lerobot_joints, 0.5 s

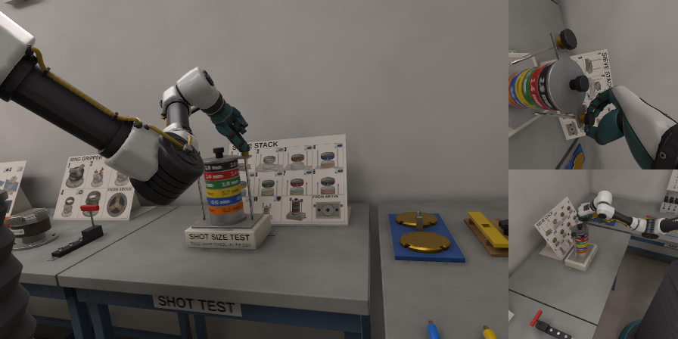R joints 23 40 98 11 -80 -11, 509 -538 277, 0 -55 -84, 100 -1 1, 22, tips 14 28 124, 24 65 125, 6 65 125, -10 41 56, -22 42 51. Torso joints 446. Base. Camera -421 -513 367, 98 -5 -17, -7 -99 -11
{"j1.pos": 22.7, "j2.pos": 39.7, "j3.pos": 98.2, "j4.pos": 11.5, "j5.pos": -80.3, "j6.pos": -10.6, "grip.pos": 23, "thumb_x.pos": 13.9, "thumb_y.pos": 27.8, "thumb_z.pos": 124.1, "index_x.pos": 23.8, "index_y.pos": 65.4, "index_z.pos": 125.2, "middle_x.pos": 6.2, "middle_y.pos": 64.6, "middle_z.pos": 124.5, "ring_x.pos": -9.9, "ring_y.pos": 41.5, "ring_z.pos": 56.4, "little_x.pos": -21.8, "little_y.pos": 41.7, "little_z.pos": 50.7, "t1.pos": 445.6, "forward.pos": 0.0, "left.pos": 0.0, "turn_left.pos": 0.0}

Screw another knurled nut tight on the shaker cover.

{"j1.pos": 45.4, "j2.pos": 20.9, "j3.pos": 64.9, "j4.pos": -31.4, "j5.pos": -94.5, "j6.pos": 17.2, "grip.pos": 8, "thumb_x.pos": 18.7, "thumb_y.pos": 57.8, "thumb_z.pos": 112.1, "index_x.pos": 21.6, "index_y.pos": 51.2, "index_z.pos": 120.1, "middle_x.pos": 5.9, "middle_y.pos": 52.8, "middle_z.pos": 119.2, "ring_x.pos": -10.0, "ring_y.pos": 43.4, "ring_z.pos": 55.5, "little_x.pos": -21.1, "little_y.pos": 40.9, "little_z.pos": 51.0, "t1.pos": 445.6, "forward.pos": 0.1, "left.pos": -0.1, "turn_left.pos": 0.0}
